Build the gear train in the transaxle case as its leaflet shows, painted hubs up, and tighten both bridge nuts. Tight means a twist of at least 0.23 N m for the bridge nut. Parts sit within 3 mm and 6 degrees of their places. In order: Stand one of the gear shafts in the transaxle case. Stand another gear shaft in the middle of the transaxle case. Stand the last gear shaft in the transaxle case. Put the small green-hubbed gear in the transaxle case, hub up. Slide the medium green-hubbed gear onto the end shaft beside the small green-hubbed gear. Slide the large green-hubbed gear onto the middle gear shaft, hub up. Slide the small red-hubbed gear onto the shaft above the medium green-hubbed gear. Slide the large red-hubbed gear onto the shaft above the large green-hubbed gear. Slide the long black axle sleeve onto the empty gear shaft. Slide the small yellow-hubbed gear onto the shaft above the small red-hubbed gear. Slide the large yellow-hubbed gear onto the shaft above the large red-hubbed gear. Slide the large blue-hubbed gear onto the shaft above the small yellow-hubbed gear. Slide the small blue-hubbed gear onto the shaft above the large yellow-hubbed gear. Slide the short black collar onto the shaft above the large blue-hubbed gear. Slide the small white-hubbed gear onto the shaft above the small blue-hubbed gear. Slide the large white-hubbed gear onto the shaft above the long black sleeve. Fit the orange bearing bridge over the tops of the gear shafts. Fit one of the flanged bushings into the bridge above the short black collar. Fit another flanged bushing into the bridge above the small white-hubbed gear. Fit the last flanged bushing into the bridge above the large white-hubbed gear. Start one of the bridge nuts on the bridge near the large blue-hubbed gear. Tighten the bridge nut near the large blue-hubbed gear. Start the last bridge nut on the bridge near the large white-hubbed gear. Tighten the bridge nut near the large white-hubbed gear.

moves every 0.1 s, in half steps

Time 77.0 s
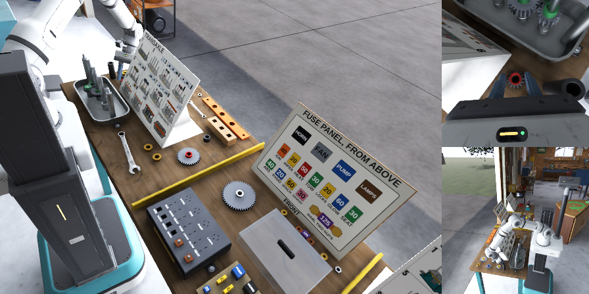C545 R410688530485582445404500526039e397573502

hold
R500500498500500498461
R500500500
hold
hold
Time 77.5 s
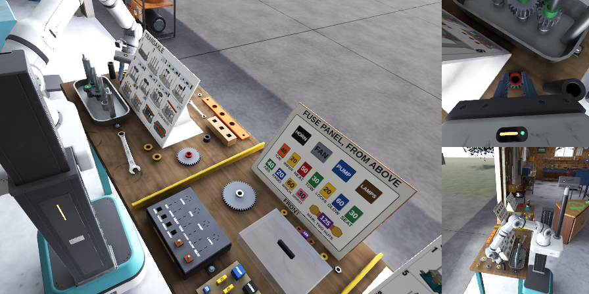C545 R410688530485582445404501526026e397573502

hold
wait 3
R500476500
R500446500
R500406500
R498378498
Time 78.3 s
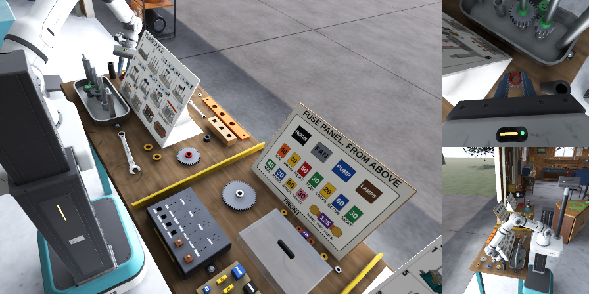C545 R410678530485582445404501526025e396567499

R489366489498506502500
R473370473498516502500
R444390450498538500500
R419408431500560500500
R406426418498576500500
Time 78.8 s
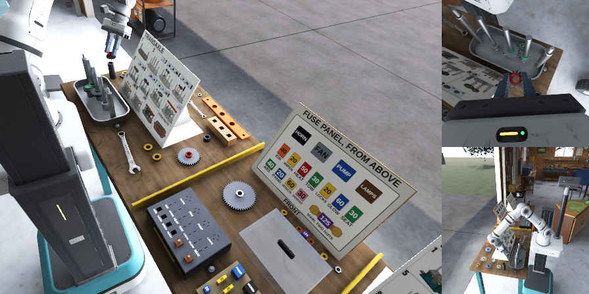C545 R399649521473582450413501549025e390545481

R408438420498578502500
R426468434498560502500
R448496454500538502500
R473508477
R491504493498506500500
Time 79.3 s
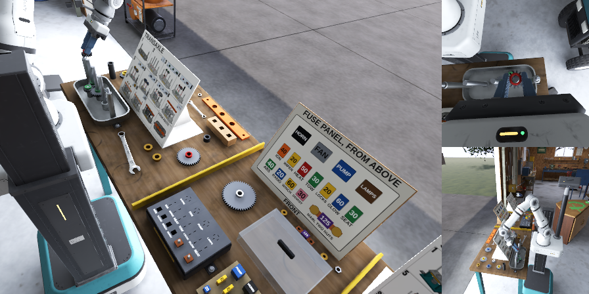C545 R383642507453582467442500581025e385532462

hold
hold
R500514500
R500526500
R500532500
